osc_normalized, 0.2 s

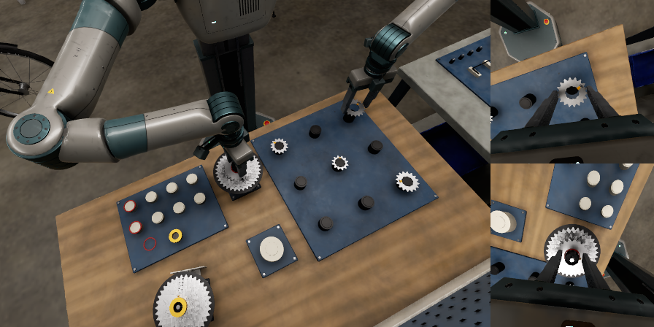R 478 -135 123, 0 0 -100, -97 -26 0, 50. L 387 336 74, 0 0 -100, 8 100 0, 73. Base. Camera 797 -178 799, -42 9 -90, 33 94 -6

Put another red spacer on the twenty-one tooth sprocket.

[-0.002, 0.002, 0.038, 0.000, 0.000, 0.000, 0.21, 0.010, -0.072, 0.019, -0.001, 0.001, 0.042, 0.01, 0.000, 0.000, 0.000]
